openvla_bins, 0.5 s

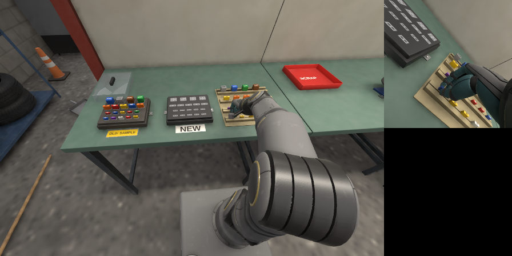R 187 -59 648, -1 54 84, -8 -84 54, 1, tips 13 33 104, 20 46 106, 5 46 105. Base. Camera 505, 0 -62 -78

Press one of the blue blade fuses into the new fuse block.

68 107 100 128 128 128 0 128 128 128 128 128 128 128 128 128 128 128 128
